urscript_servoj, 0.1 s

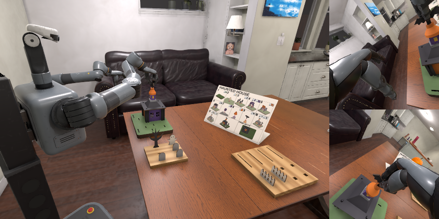R joints 93 11 -63 54 42 -94 81, 720 58 302, 9 -6 -99, 90 -42 11, 0, tips 17 39 123, 24 55 125, 6 54 124, -14 43 56. L joints 32 81 -27 122 43 -58 57, 628 289 272, 34 0 -94, -94 0 -34, 96, tips 17 13 122, 29 -106 123, 6 -107 125, -18 -107 121. Torso joints 590. Base. Camera -152 -847 673, 68 61 -42, 67 -74 1
servoj([1.6257, 0.1983, -1.1035, 0.9493, 0.7415, -1.6382, 1.4106]) # right
rq_move(255) # right
set_thumb([0.017, 0.039, 0.123]) # right
set_index([0.024, 0.055, 0.125]) # right
set_middle([0.006, 0.054, 0.124]) # right
set_ring([-0.014, 0.043, 0.056]) # right
servoj([0.5581, 1.4099, -0.4666, 2.1366, 0.7444, -1.0162, 0.9864]) # left
rq_move(0) # left
set_thumb([0.017, 0.013, 0.122]) # left
set_index([0.029, -0.106, 0.123]) # left
set_middle([0.006, -0.107, 0.125]) # left
set_ring([-0.018, -0.107, 0.121]) # left
set_torso([0.590])
set_base([0.000, 0.000, 0.0000])

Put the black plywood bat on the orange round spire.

servoj([1.6291, 0.1973, -1.1022, 0.9460, 0.7425, -1.6384, 1.4080]) # right
set_thumb([0.018, 0.043, 0.121]) # right
set_index([0.024, 0.052, 0.124]) # right
set_middle([0.006, 0.052, 0.123]) # right
set_ring([-0.013, 0.043, 0.057]) # right
